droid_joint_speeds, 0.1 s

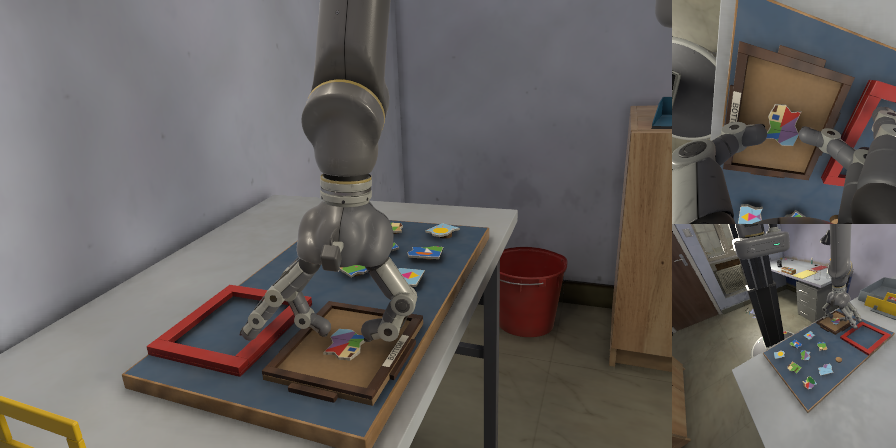R joints -36 64 2 107 10 5 -2, 442 312 808, 4 9 -99, 90 43 8, 39, tips 0 -33 158, 30 116 164, 0 29 161, -30 116 164. Torso joints 942. Base. Camera 37 768 1182, 62 -70 -35, -77 -63 -9

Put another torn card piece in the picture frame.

[0.20, -0.15, -0.01, 0.13, 0.31, -0.05, 0.31, 0.75, 0.000, 0.000, 0.000, 0.000, 0.019, -0.013, 0.000, 0.000, 0.000, 0.000, 0.019, -0.013, 0.000, 0.000, 0.000, 0.00]
